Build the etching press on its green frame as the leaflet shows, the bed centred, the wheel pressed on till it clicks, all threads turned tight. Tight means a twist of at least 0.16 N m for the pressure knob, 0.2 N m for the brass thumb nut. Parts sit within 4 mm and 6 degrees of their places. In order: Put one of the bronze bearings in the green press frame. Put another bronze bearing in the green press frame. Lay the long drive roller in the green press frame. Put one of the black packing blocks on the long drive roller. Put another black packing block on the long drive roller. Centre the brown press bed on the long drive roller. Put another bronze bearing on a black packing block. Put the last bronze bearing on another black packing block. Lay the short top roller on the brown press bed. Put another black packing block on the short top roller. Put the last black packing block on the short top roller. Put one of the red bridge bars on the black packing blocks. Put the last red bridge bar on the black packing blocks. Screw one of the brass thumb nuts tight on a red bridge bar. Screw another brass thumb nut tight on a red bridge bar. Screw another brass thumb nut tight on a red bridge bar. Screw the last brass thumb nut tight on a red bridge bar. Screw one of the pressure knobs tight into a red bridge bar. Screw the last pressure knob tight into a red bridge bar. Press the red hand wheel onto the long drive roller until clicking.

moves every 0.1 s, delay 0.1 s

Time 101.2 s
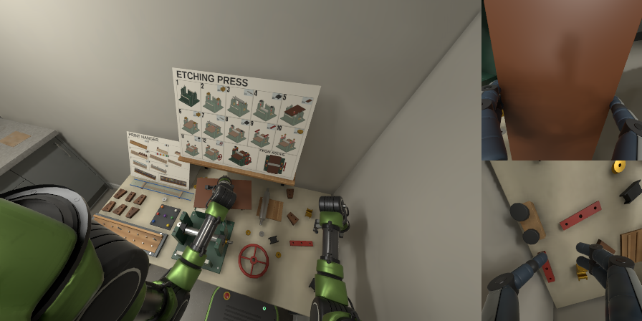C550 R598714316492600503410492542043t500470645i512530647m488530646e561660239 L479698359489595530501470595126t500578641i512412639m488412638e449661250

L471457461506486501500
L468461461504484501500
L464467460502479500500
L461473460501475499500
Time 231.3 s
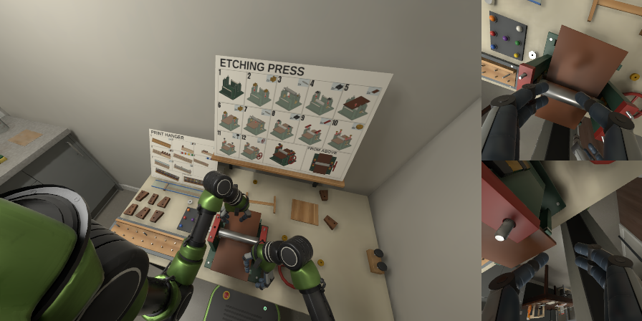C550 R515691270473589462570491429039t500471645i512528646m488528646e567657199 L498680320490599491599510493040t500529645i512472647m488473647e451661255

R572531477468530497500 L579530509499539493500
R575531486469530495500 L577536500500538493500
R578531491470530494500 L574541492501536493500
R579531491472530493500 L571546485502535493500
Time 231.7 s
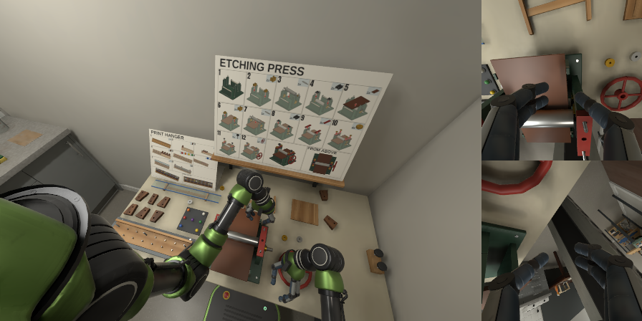C550 R538701262458573446543463418039t500471645i512528646m488528646e552655192 L523690322492599494588504452040t500529645i512472647m488473647e461660268

R579529487474530492500 L567549481502533493500
R574525478477529492500 L562552480503531494500
R567520468480528491500 L555551481503528495500
R557515453483528492500 L541545486503522496500
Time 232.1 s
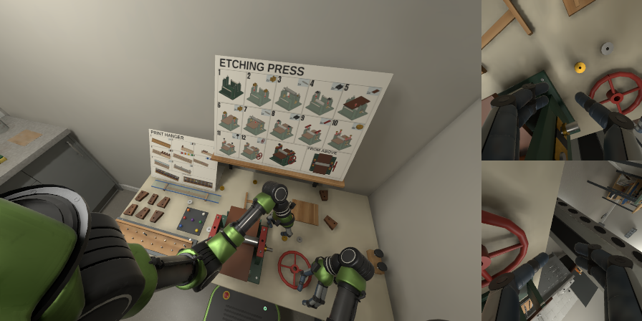C550 R563710257443560444511438423039t500471645i512528646m488528646e543658206 L545706317497600498564500424040t500529645i512472647m488473647e470657273

R547512440485529492500 L527535490502515497500
R534513430487529494500 L514522495501508497500
R522517426487527498500
R510527429487525503500
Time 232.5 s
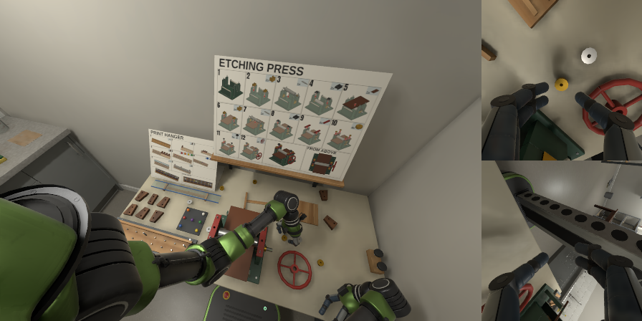C550 R577715239429556457482426435039t500471645i512528646m488528646e536658215 L554717314499600500551500414040t500529645i512472647m488473647e477655276

R502538435486522507500
R496549445486519511500
R494556454487515513500
R495550467489511512500
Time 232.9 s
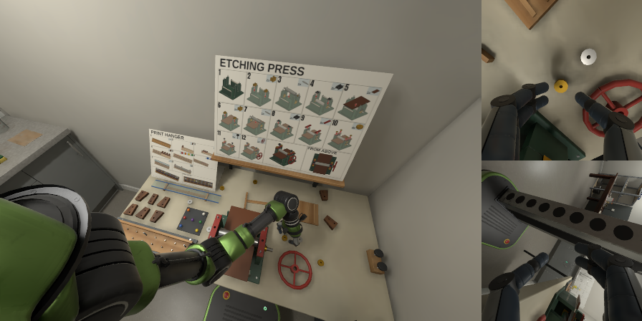C550 R577727219414543471474416453039t500471645i512528646m488528646e538659225 L554717314500600500550500414040t500529645i512472647m488473647e478655276

R497540478492507509500
R499523488495503505500
R499511494
hold
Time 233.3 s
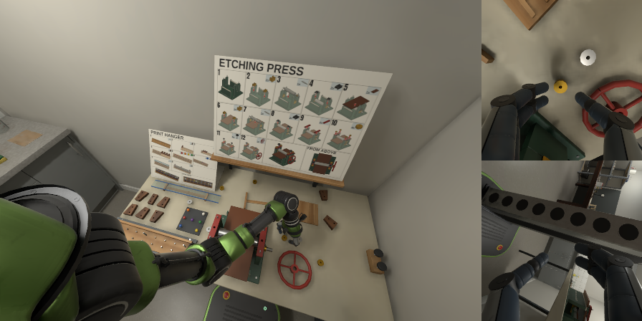C550 R576739212408530476480410462039t500471645i512528646m488528646e550661227 L554718314500600500550500414040t500529645i512472647m488473647e477655276

hold
hold
hold
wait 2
R498500500
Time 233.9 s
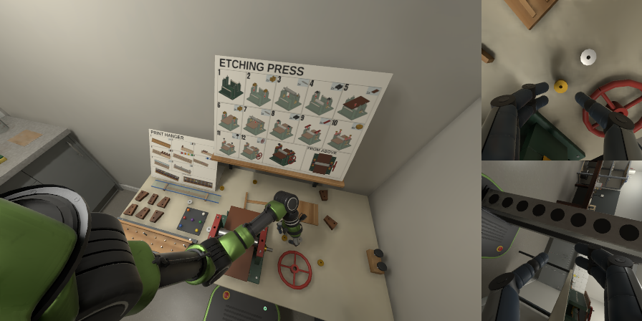C550 R576740212408531475480409463039t500471645i512528646m488528646e551661227 L554718314500600500550500414040t500529645i512472647m488473647e477655276

hold
hold
hold
hold
L499509499
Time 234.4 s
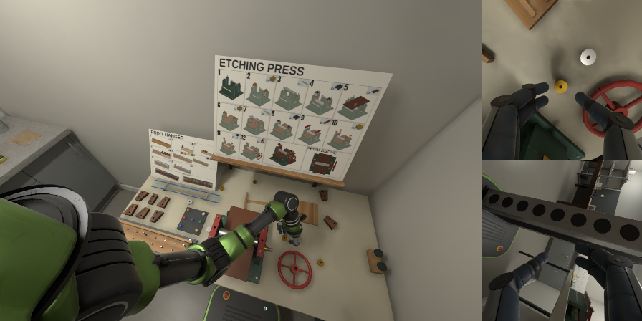C550 R576740212408531475480409463039t500471645i512528646m488528646e550661227 L554717314500600500550500414040t500529645i512472647m488473647e477655276

L499519499
L499525499
L499523499
L499515499
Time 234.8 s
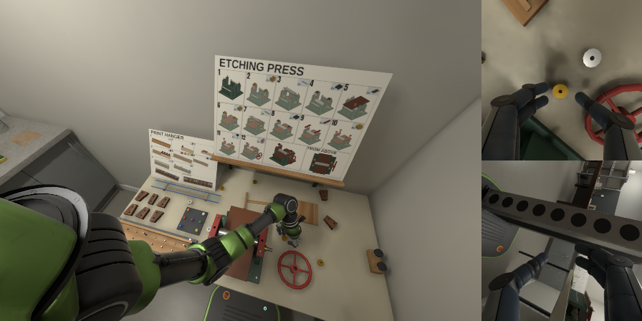C550 R576740212408531475480409463039t500471645i512528646m488528646e550661227 L554723314500600500550500414040t500529645i512472647m488473647e478654277

hold
hold
hold
hold
hold
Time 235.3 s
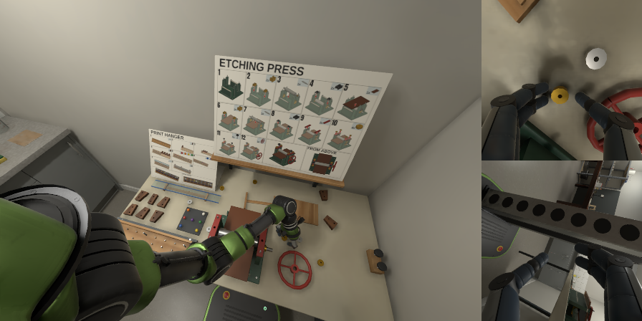C550 R576740212408531475480409463039t500471645i512528646m488528646e550661227 L554726314500600500550500414040t500529645i512472647m488473647e478654277

hold
L498500500
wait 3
L499499499500501500500t500496500i500504500m500505500
Lt500488500i500512500m500512500
L499499499t500488500i500512500m500512500
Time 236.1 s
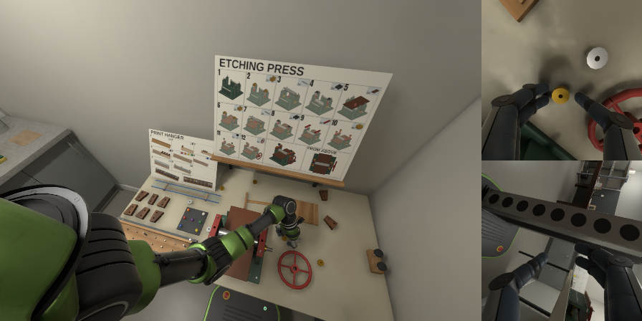C550 R576740212408531475480409463039t500471645i512528646m488528646e550661227 L554726314500600500550500413035t500527645i512474647m488475647e478654277

Lt500498499i500502499m500502499
Lt500494498i500505498m500506498
Lt500489496i500508497m500509497
Lt500485495i500511497m500512497
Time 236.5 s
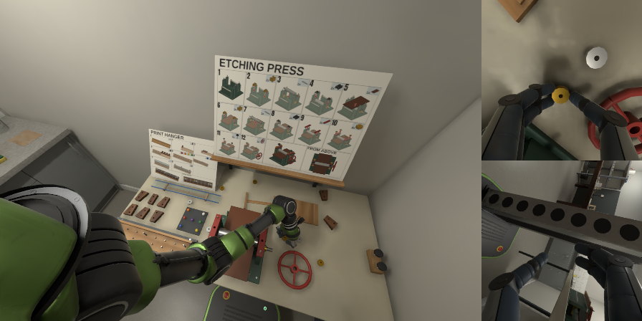C550 R576740212408531475480409463039t500471645i512528646m488528646e550661227 L554726314500600500549500413019t500518645i512482646m488483646e478654277

L499497499500499500500m500510497
L500487499i500511496m500511496
L502473497500498500500
L509455490500495500500
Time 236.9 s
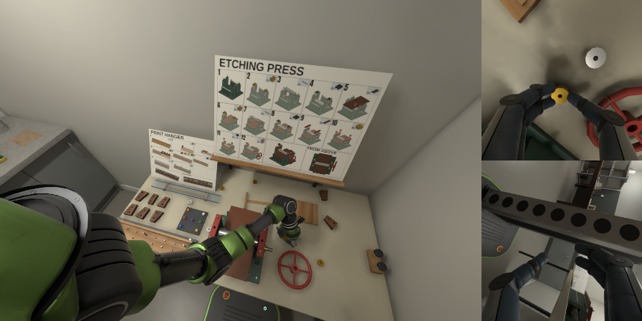C550 R576740212408531475480409463039t500471645i512528646m488528646e550661227 L554724314500600500550500414016t500517644i512483646m488484646e478654277

L516440481500491500500
L524431473500488500500
L529427468500486500500
L532427466500484500500
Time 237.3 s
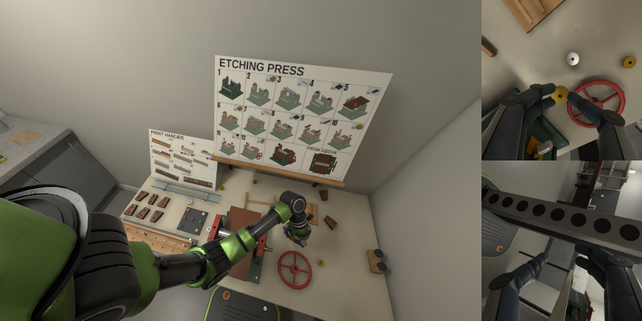C550 R576740212408531475480409463039t500471645i512528646m488528646e551661227 L560706308500600500559500419016t500517644i512483646m488484646e478655274

L533427465500483500500
L532430466500483500500
L529435467499485500500
L523446473499488500500
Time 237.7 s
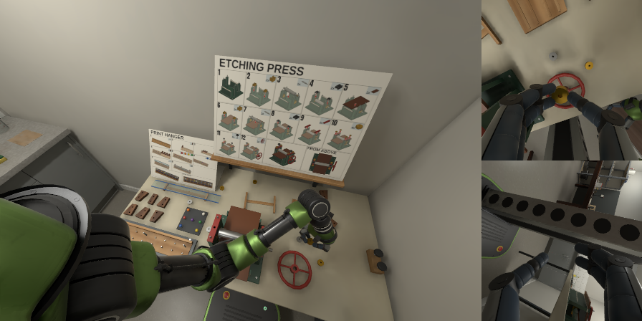C550 R576740212408531475480409463039t500471645i512528646m488528646e550661227 L571682297500600501573501431016t500517644i512483646m488484646e483653272

L517460480499491500500
L509477488
R499500500 L504489494
hold
